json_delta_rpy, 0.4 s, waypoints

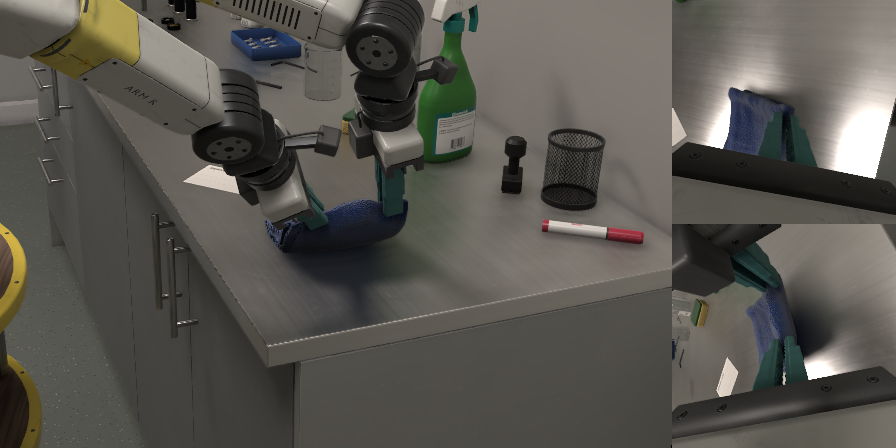R 653 -19 993, 40 60 -69, 20 -79 -57, 6. L 752 12 996, 12 37 -92, 24 -91 -33, 8. Camera 552 -1176 1526, 10 90 -43, 99 -10 3

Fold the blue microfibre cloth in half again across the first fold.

{"right": {"position": {"x": -16.7, "y": 60.9, "z": 66.7}, "rotation": {"roll": -13.7, "pitch": -3.4, "yaw": 0.5}, "grip": 0.04}, "left": {"position": {"x": -15.3, "y": 59.9, "z": 66.1}, "rotation": {"roll": -5.8, "pitch": -1.5, "yaw": 0.0}, "grip": 0.06}}
